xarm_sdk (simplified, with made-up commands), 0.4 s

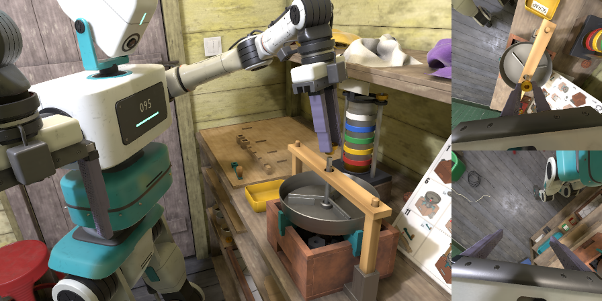R 240 -400 1137, 0 0 -100, 34 94 0, 128. L 557 19 1136, 19 -10 -98, 46 89 0, 29. Base. Camera 557 -632 1403, -30 87 -40, 95 30 -7
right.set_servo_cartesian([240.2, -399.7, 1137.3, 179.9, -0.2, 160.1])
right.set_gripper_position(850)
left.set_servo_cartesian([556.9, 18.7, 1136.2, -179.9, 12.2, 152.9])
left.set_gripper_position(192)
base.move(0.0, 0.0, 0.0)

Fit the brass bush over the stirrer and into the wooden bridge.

left.set_servo_cartesian([557.6, 19.8, 1132.9, -179.9, 12.2, 152.9])
left.set_gripper_position(130)
